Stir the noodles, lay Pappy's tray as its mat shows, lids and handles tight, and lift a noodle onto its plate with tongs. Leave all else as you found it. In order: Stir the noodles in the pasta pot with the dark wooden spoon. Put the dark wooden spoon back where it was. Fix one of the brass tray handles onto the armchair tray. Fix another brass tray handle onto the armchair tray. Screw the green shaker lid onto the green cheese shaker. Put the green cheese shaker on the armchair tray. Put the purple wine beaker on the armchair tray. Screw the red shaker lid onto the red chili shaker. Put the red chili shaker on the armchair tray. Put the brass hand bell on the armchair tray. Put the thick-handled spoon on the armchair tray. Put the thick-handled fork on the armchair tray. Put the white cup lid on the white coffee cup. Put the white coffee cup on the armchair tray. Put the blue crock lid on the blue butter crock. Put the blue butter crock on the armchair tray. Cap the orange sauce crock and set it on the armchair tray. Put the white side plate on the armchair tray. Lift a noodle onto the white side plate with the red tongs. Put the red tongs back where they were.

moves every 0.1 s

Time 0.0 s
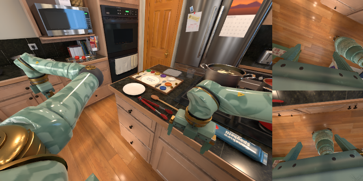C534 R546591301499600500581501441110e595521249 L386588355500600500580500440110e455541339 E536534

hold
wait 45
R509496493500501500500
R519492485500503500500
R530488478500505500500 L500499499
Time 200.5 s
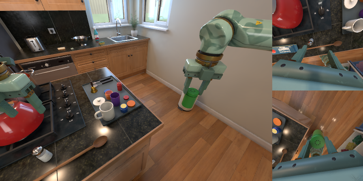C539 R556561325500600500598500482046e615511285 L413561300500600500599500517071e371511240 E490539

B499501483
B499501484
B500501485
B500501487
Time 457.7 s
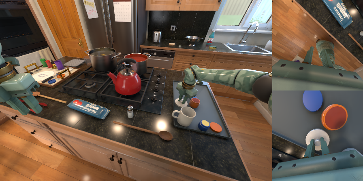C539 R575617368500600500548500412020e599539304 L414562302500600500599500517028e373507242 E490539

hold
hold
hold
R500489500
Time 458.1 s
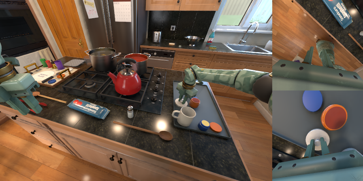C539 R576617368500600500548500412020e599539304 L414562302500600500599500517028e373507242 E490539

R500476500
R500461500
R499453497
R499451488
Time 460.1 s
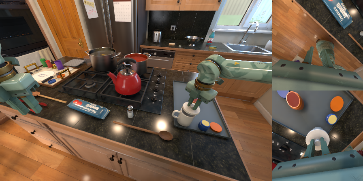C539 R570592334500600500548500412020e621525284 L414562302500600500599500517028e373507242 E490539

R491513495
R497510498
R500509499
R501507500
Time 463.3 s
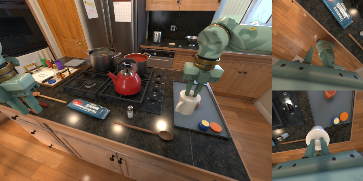C539 R556564326500600500598500478020e615512285 L414562302500600500599500517028e373507242 E490539

R496489498500492500500
R498494498500496500500
hold
hold
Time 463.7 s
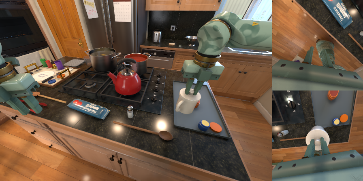C539 R555562326500600500599500483020e615510285 L414562302500600500599500517028e373507242 E490539

hold
B500500497
B500499489
B500497477
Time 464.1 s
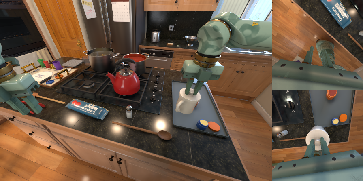C539 R555562326500600500599500483020e614510286 L414562302500600500599500517028e373507241 E490539

B500496464
B500495453
B501493443
B501492435
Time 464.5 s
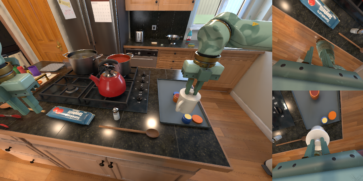C539 R555562326500600500599500483020e613510287 L414562302500600500599500517028e372507239 E490539

R501499500 B500492428
B500491423
B500491420
B500491420
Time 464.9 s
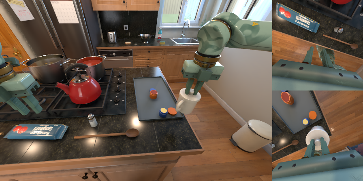C539 R555562326500600500599500483020e612510288 L414562302500600500599500517028e371507238 E490539

B500491421
B501491425
B501492431
B500493439
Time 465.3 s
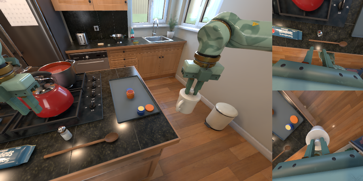C539 R555562326500600500599500483020e612510287 L414562302500600500599500517028e371507239 E490539

B500494448
B500495458
B500496470
B500498482
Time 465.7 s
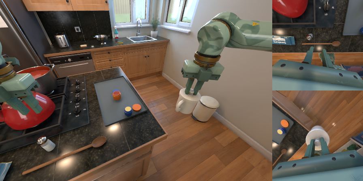C539 R555562326500600500599500483020e614510285 L414562302500600500599500517028e372507241 E490539

B501499492
B501499491
B502498480
B503497467
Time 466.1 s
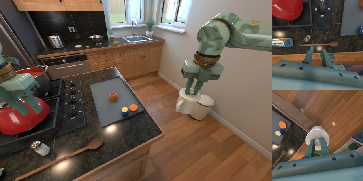C539 R555562326500600500599500483020e614510286 L414562302500600500599500517028e373507240 E490539

B504496455
B504496445
B505495435
B505494429
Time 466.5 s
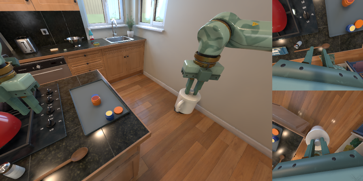C539 R555562326500600500599500483020e613510288 L414562302500600500599500517028e372507238 E490539

B506493424
B506493420
B506493420
B506493422
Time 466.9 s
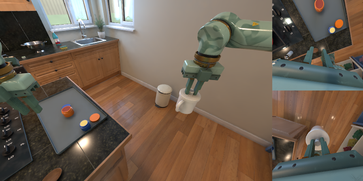C539 R555562326500600500599500483020e612510288 L414562302500600500599500517028e371507238 E490539

B506494424
B506494429
B505494436
B504495446
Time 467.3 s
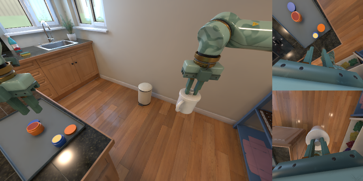C539 R555562326500600500599500483020e613510287 L414562302500600500599500517028e372507239 E490539

B504497457
B503498468
B502498480
hold
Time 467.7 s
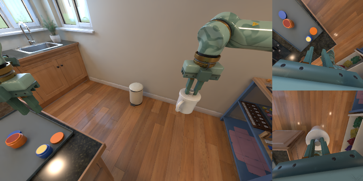C539 R555562326500600500599500483020e614510285 L414562302500600500599500517028e372507241 E490539

hold
hold
hold
hold
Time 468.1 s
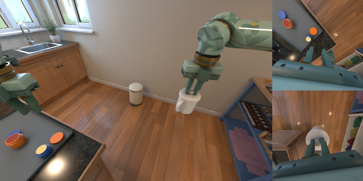C539 R555562326500600500599500483020e615510285 L414562302500600500599500517028e373507242 E490539

hold
E502500
E519500
E548500
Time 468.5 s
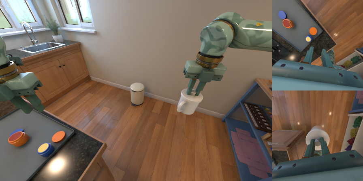C539 R558562324500600500598500479020e617510281 L417562305500600500599500514028e373507246 E492539

E580500
E601500
E602500
E582500
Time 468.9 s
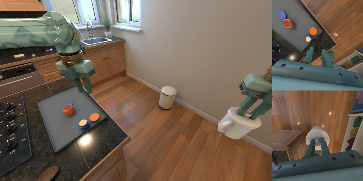C539 R591562294500600500583500444020e629510232 L453562331500600500597500475028e391507293 E515539

hold
hold
hold
hold
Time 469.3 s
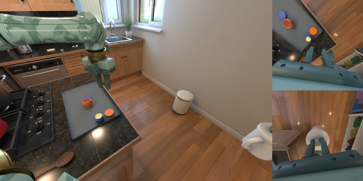C539 R599562283500600500575500434020e628510217 L466562336500600500593500464028e399507306 E521539

hold
hold
hold
L491506506500497500539
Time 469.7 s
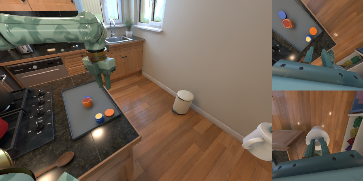C539 R599562282500600500575500434020e628510216 L466562336500600500593500464029e400507306 E521539

L480514514500494500500
L470522521500491500500
L464527525500489500500
L461529527500488500500
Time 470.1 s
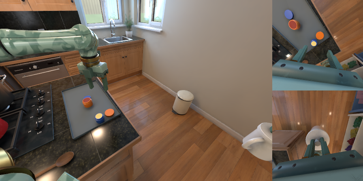C539 R599562282500600500575500434020e628510216 L454572345500600499597500477067e394514305 E521539

L461529528500488500500
L461529528501488501500
L461529528501488501500
L461528528501488501500
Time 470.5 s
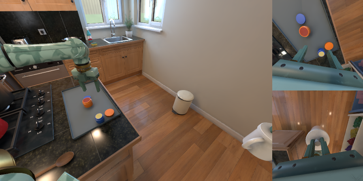C539 R599562282500600500575500434020e628510216 L437584358500600499600500494067e390522303 E521539

L460528529501488500500
L461528529501489500500
L461529529501488500500
L463527527501489501500
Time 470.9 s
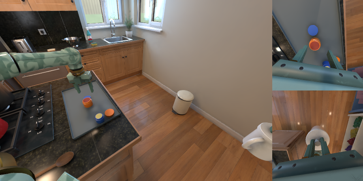C539 R599562282500600500575500434020e628510216 L421597370500600499599500511067e390528305 E521539

L466524525501490501500
L474518520501492500500
L483512513501494500500
L492505507
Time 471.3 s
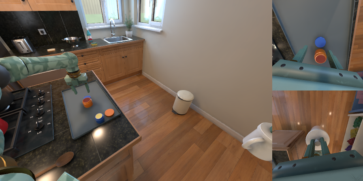C539 R599562282500600500575500434020e628510216 L412604377500600499598500521067e394532308 E521539

hold
hold
hold
hold
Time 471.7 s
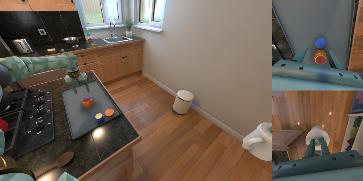C539 R599562282500600500575500434020e628510216 L411604377500600500598500521067e394532309 E521539

L504512504
L507524507
L506530506
L502528503
